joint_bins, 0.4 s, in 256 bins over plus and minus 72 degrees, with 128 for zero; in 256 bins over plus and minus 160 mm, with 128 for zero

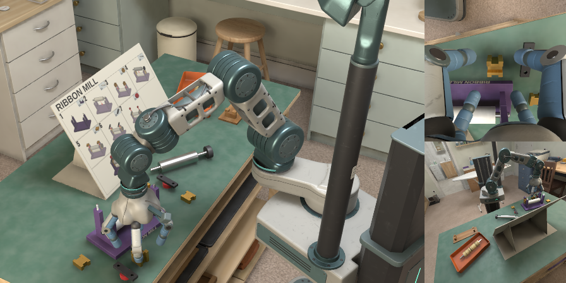R joints -26 -57 26 93 0 61 30, 259 482 72, 0 -1 -100, 60 80 -1, 81, tips 0 -50 158, 50 0 158, 0 50 158, -49 0 158. Torso joints 509. Base. Camera -579 1028 1090, 59 -55 -59, -67 -74 2

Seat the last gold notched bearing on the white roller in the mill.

128 128 129 129 128 126 128 130 128 128 128 128 128 128 128 128 128 128 128 128 128 128 128 128
